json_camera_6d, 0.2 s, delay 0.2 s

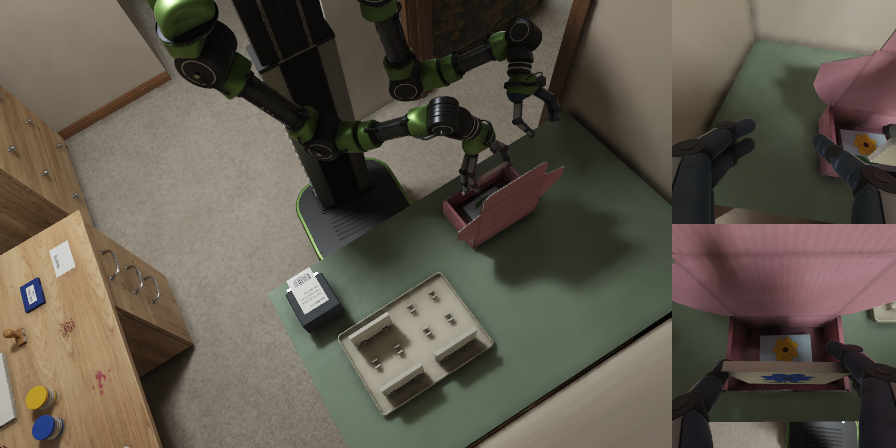R 404 -129 1299, 41 74 53, -82 55 -14, 107, tips 0 -64 146, 12 52 149, -12 69 146. L 555 -269 1327, 54 81 22, -82 57 -10, 60, tips 0 39 145, 12 -38 146, -12 -38 146. Base. Camera 2189, -19 -43 -88
{"right": {"position": [0.404, -0.129, 1.299], "rotation": [0.398, 0.380, -0.835, -0.820, 0.555, -0.139], "gripper": 0.107, "thumb": [0.000, -0.064, 0.146], "index": [0.012, 0.052, 0.149], "middle": [-0.012, 0.069, 0.146]}, "left": {"position": [0.555, -0.269, 1.327], "rotation": [0.204, 0.122, -0.971, -0.816, 0.570, -0.100], "gripper": 0.060, "thumb": [0.000, 0.039, 0.145], "index": [0.012, -0.038, 0.146], "middle": [-0.012, -0.038, 0.146]}, "base": [0.000, 0.000, 0.000]}

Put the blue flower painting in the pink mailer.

{"right": {"position": [0.418, -0.102, 1.348], "rotation": [0.417, 0.415, -0.808, -0.819, 0.558, -0.136], "gripper": 0.092, "thumb": [0.000, -0.055, 0.149], "index": [0.012, 0.053, 0.149], "middle": [-0.012, 0.053, 0.150]}, "left": {"position": [0.555, -0.269, 1.327], "rotation": [0.204, 0.122, -0.971, -0.816, 0.570, -0.099], "gripper": 0.060, "thumb": [0.000, 0.039, 0.145], "index": [0.012, -0.038, 0.146], "middle": [-0.012, -0.038, 0.146]}, "base": [0.000, 0.000, 0.000]}
